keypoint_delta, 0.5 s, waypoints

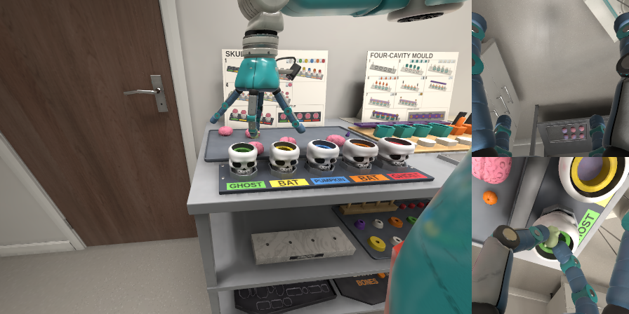R 40 106 322, -1 100 0, -29 0 -96, 9, tips 0 -11 123, 91 0 113, 0 12 124, -94 0 111. L -489 -52 -96, 0 100 0, 75 0 66, 126, tips 0 73 123, 73 0 123, 0 -73 123, -73 0 123. Base. Head -41 29. Camera 214, 0 48 88, 100 0 0

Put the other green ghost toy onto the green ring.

R474506482494501495508501502t500501499i504500496m500498500r500500500 L500500500 B500500500
